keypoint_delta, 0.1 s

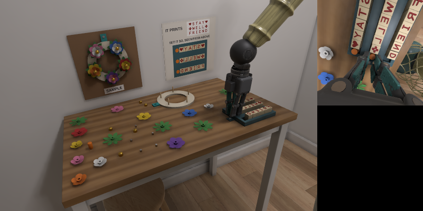R 265 412 697, -5 100 0, 39 2 -92, 14. Base. Camera 1235, -4 46 89, 100 9 0

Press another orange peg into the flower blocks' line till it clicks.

R500500500496500512505501489 B500500500
